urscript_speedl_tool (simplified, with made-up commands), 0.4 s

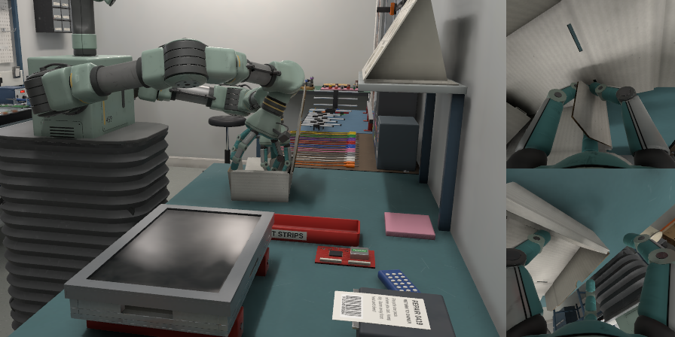R -14 313 1304, -41 91 -3, -91 -41 -5, 113, tips 0 -71 145, 53 31 146, -53 30 147. L 72 387 1478, 7 99 -11, -5 11 99, 0, tips 0 6 144, 4 -8 145, -7 -6 146. Base. Camera 404, 0 24 97, 100 -1 0

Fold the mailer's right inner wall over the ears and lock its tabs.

right: speedl(in_tool([-0.042, -0.042, 0.104, 0.70, 0.16, 0.12]), a=5)
right: rq_move(63)
right: set_thumb([0.000, 0.018, 0.002])
right: set_index([0.000, 0.000, 0.000])
right: set_middle([0.000, 0.000, 0.000])
left: speedl(in_tool([0.000, -0.001, 0.000, 0.00, 0.00, 0.00]), a=5)
left: rq_move(255)
left: set_thumb([0.000, 0.000, 0.000])
left: set_index([0.000, 0.000, 0.000])
left: set_middle([0.000, 0.000, 0.000])
set_base([0.000, 0.000, 0.000])
